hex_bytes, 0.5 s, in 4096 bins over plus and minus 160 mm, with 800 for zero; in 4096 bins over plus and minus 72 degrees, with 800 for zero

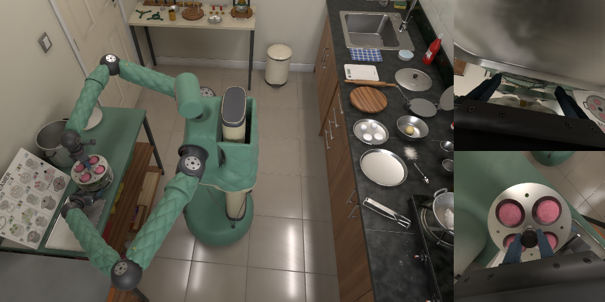R -764 1338 927, 0 100 0, 73 0 -69, 30. L -768 1466 844, 4 53 84, -100 0 5, 110. Base. Camera 2274, -2 80 60, 100 2 0

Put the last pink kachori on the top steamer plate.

8008008007FD802E86FFF80080080080080080000F800800800
